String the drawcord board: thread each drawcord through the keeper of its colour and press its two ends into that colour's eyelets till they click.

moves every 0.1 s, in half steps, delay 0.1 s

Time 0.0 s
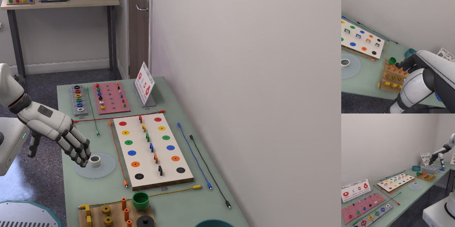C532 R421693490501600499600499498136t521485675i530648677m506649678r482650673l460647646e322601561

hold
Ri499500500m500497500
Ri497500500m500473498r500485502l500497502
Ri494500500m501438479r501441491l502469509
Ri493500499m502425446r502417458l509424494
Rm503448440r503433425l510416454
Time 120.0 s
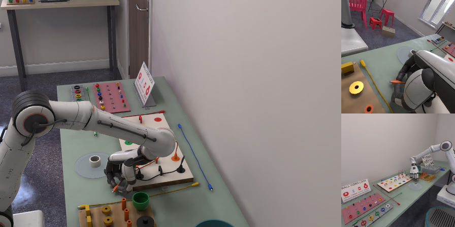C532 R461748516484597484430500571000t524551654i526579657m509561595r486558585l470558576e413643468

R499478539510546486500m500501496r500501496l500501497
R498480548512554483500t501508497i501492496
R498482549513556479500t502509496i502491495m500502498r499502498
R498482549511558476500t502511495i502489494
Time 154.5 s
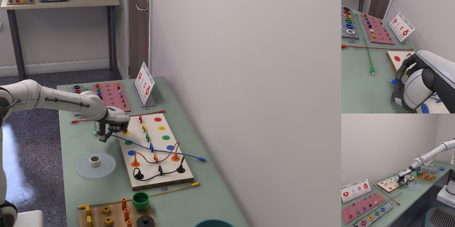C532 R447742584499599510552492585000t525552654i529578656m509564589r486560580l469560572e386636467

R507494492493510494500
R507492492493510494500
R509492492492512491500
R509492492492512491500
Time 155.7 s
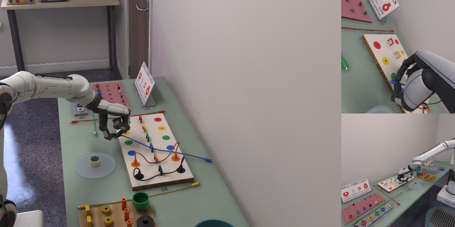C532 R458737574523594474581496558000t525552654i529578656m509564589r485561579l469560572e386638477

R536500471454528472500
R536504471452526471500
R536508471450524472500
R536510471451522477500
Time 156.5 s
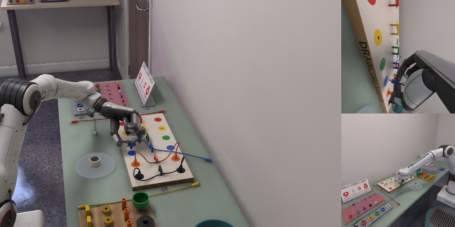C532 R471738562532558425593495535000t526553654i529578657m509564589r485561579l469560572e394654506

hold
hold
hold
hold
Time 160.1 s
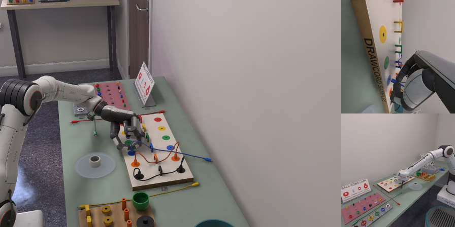C532 R471740561531558425594494535000t527553654i526578657m509564589r485561579l469560572e394654507

R497502497
R496496499
R496492501
R496490501
Rt500510495i502491495l500500499
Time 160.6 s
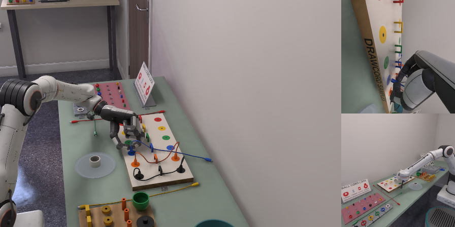C532 R470739561531558424594495535000t528553654i526577657m509564589r485561579l469560572e393654506

Rt499506497i501495498m500500499r500501499
hold
Rr500501500
Ri501495497
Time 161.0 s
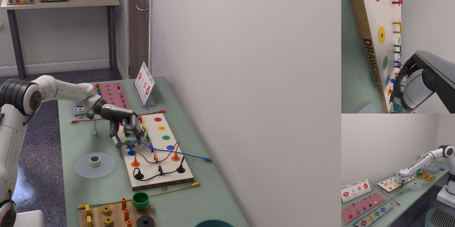C532 R470739561531557424594495535000t527553654i526578657m509564588r486561579l468560572e393654506

hold
hold
hold
R499500496
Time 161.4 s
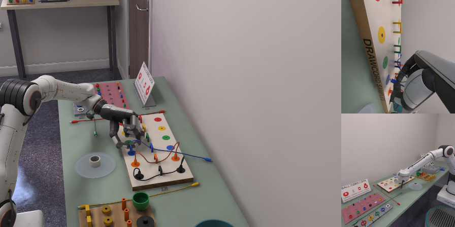C532 R470739561531557424594495535000t527553654i526578657m509564588r486562579l468560572e393654506

R500502494
R502502492
R504502493
R506502493
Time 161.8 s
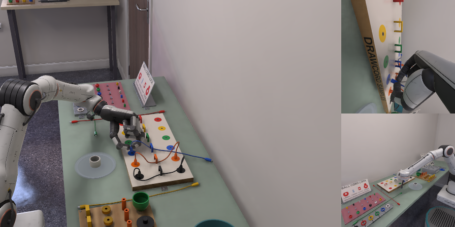C532 R471740560531558424594495535000t527553654i526578657m509564588r486562579l468560572e394654506

R504502493
R504502493
hold
hold
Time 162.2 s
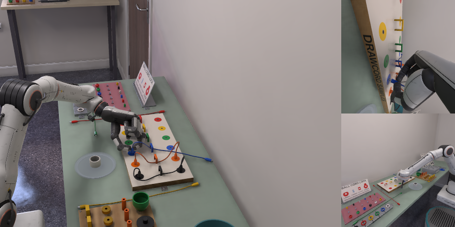C532 R472740560531558424594495535000t526552654i526578657m509564588r486562579l468560572e394654506

R498500499
R495502503
R493502502t500507496i501493496m500500501l501500501
R496500501t501509495i502492495
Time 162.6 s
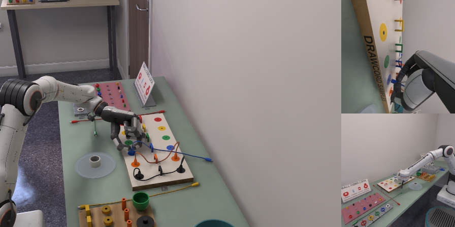C532 R471740560531558424594495535000t526553654i526578657m509564588r486562579l468560572e394654506

Rt501510495i502490495
R498500499t501512494i502489494
Rt501513493i502487493
Rt501514493
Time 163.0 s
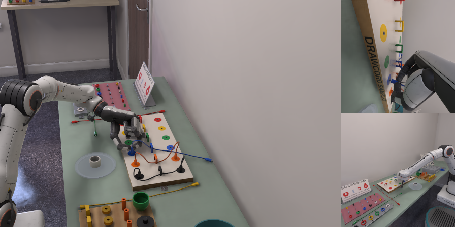C532 R471740561531558424594495535000t526553654i526578657m509564589r486562579l469560572e394654506

Rt502517491i504484491l501499500
R498500501t503524486i505477485r500499500
R497502503t503525485i505476484
R496504505t504526485i506475484
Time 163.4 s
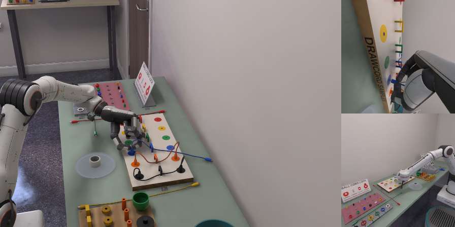C532 R471740561531558424594495535000t525553654i526578657m509564589r486561579l469559572e394654506

R494506507r500501500
R494508505t504526484i506474483
R493512502
R494514500
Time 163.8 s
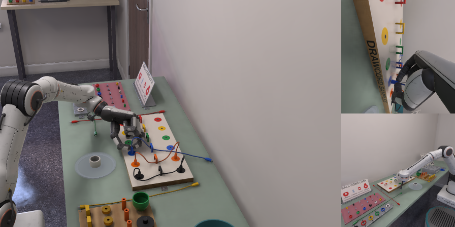C532 R471741562531557424594494535000t524554655i526578657m509564589r486561580l469559572e394655508

R494518498
R492522498
R490520497
R490520497
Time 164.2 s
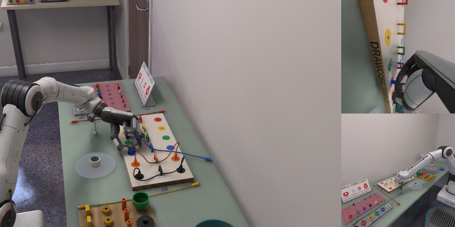C532 R471743562532558425594494535000t523554654i526579657m509564589r486561580l469559572e394655508

R490522499
hold
R490520499
R490518497
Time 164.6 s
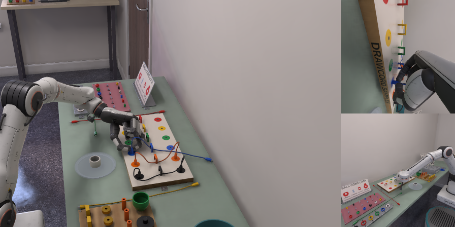C532 R471743563532558425594494535000t521554654i526579658m509564589r486561580l469559572e394656509

R491518495
hold
hold
R495506496499500502500t504513493i503485492
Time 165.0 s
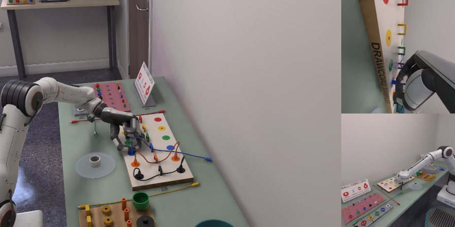C532 R471743563532558425594494535000t520554654i526579658m509564589r486561580l469559572e394656509

R499496498500500500500t500500499i500499500
R499496498t500499500i500501500
R499496498t500499500i500502500
Rt500498500i500502500
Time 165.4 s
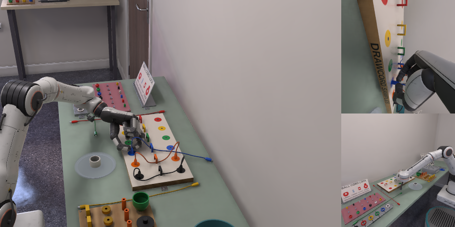C532 R471743563532558425594494535000t521553654i526581658m509564589r486561580l469559572e394655508

Rt500497500i500503500
Rt501492500i499509499m500499506r500497504l501498504
Rt503492500i499509499m500499508r500498504l500498505
Ri499505499m500500508r500497509l501497505
Rm499500508l501499506
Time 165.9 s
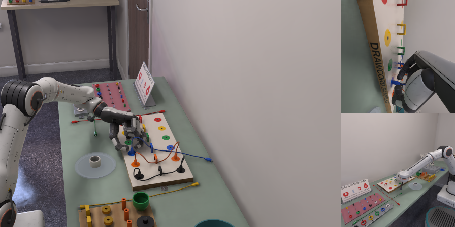C532 R471742563532558425594494535010t523545654i525590657m509563596r486559584l469557576e394655508

R498498499t501499500m499499507r500500505l501499505
R497490503m500499505r500500503l501500505
R495482511m500500503r500500503
R492472519r500500503l500500502
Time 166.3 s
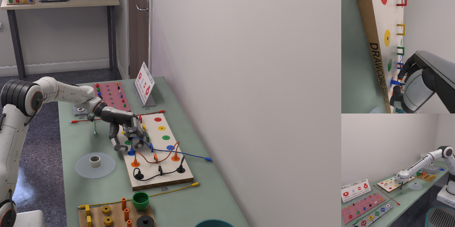C532 R470741563532558425594494535011t524543654i525590657m509561604r486558591l470555583e394655508

R492466520502500501500r500499502l500500501
R493454515508500502500m500500501
R496448505513500504500
R498462499520498508500
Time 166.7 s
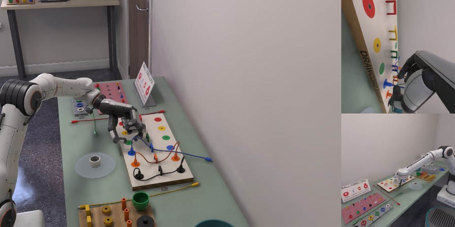C532 R469733568531561427594494535011t524543654i525590657m509562605r486557594l470555584e392653506

R499482498522498509500
R499492496513500504500
hold
R500500500502500501500
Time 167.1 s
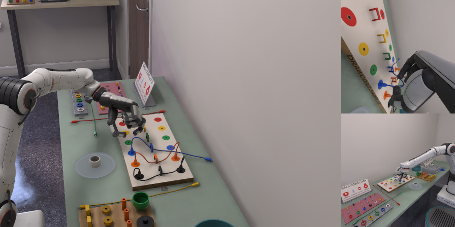C532 R469730568529571435594494535011t524543654i525590657m509561605r486557594l470555584e392649501

hold
R499498498
hold
hold
B500505500
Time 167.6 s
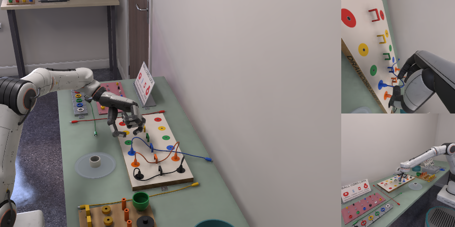C532 R468730568529571436594494535011t524543654i525590657m509561605r486557594l470555584e392649500

B500517501
B500532501
B500545502
B499551502
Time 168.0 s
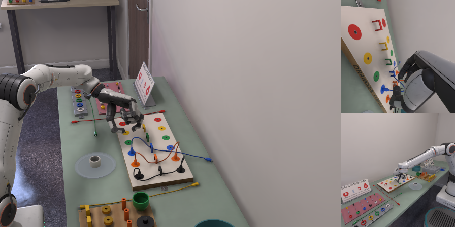C532 R465730580529571436593494535011t524543654i525590657m509561605r486557594l470555584e388649513

B499549502
B500541501
B500528501
B500512501
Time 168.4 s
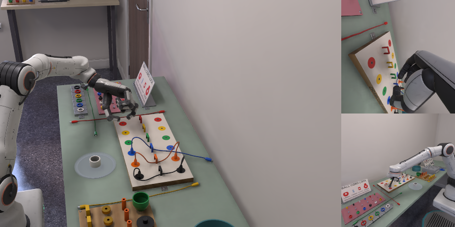C532 R459730599529571436593494535011t524543654i525590657m509561605r486557594l470555584e383649530

hold
hold
hold
hold
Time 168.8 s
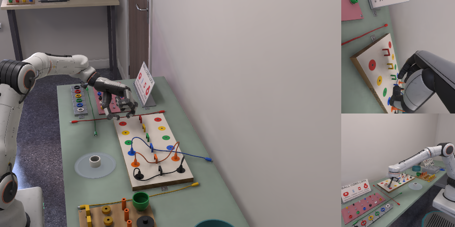C532 R459730598529571436593494535011t524543654i525590657m509561605r486557594l470555584e383649530

hold
hold
hold
R506484495506510502500
R511470491513522504500
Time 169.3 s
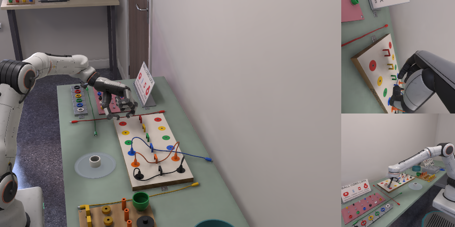C532 R459730599529571436593494536011t524543654i525590657m509561605r486557594l470555584e383649530

R521456488522536505500
R531448482528546504500
R546456474530548503500
R563470465529548501500
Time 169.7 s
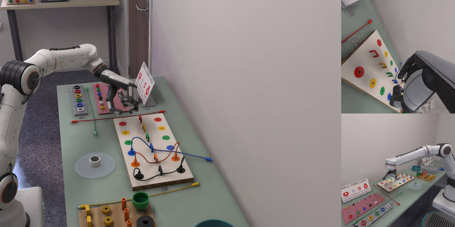C532 R462722597511581443599493510011t524543654i525590657m509561605r486557594l470555584e387650531

R578484457528548496500
R586494453529548494500
R588498452528548490500
R588498452527548487500
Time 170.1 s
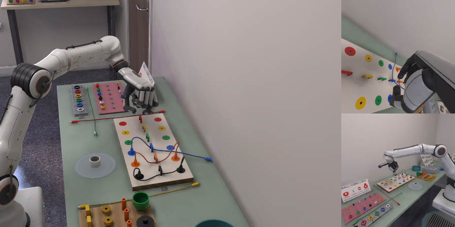C532 R480719589493594466594495467011t524543654i525590657m509561605r486557594l470555584e398653529

R588498452526548485500
R591498451525548481500
R588498452522548477500
R588498454520548477500
